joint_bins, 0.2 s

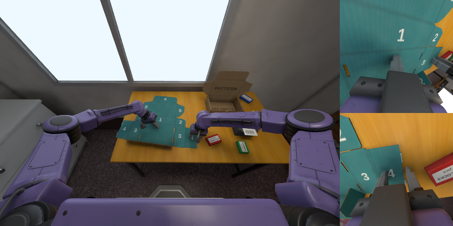R joints 93 41 56 103 -77 -64 88, 458 -162 774, 1 7 -100, -15 -99 -7, 50. L joints 79 32 71 73 -44 -59 31, 542 90 775, -8 -50 -86, -14 -85 51, 0. Torso joints 749. Base. Head 0 52. Camera 121 0 1459, 62 0 -79, 0 -100 0

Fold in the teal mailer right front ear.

127 121 129 124 130 128 130 135 128 127 128 127 129 128 128 1 128 128 128 128 128 128
